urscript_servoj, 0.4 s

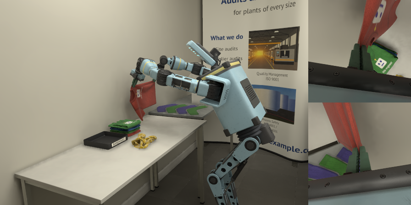R joints 133 17 -83 51 78 -82 -57, 743 -175 344, 50 1 -86, 86 1 50, 4. L joints 132 14 -81 48 76 -84 -57, 743 159 342, 49 0 -87, -87 1 -49, 3. Torso joints 390. Base. Camera -474 1923 616, 50 -85 -19, -87 -50 -4
servoj([2.3243, 0.2938, -1.4562, 0.8818, 1.3559, -1.4340, -0.9924]) # right
rq_move(246) # right
servoj([2.3096, 0.2428, -1.4182, 0.8327, 1.3247, -1.4639, -0.9930]) # left
rq_move(247) # left
set_torso([0.390])
set_base([0.000, 0.000, 0.0000])

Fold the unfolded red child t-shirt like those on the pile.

servoj([2.3229, 0.3415, -1.4958, 0.9829, 1.3887, -1.4367, -0.9363]) # right
rq_move(245) # right
servoj([2.2889, 0.2898, -1.4165, 0.9386, 1.3276, -1.4872, -0.9369]) # left
rq_move(245) # left
set_torso([0.389])
set_base([0.000, 0.000, 0.0001])
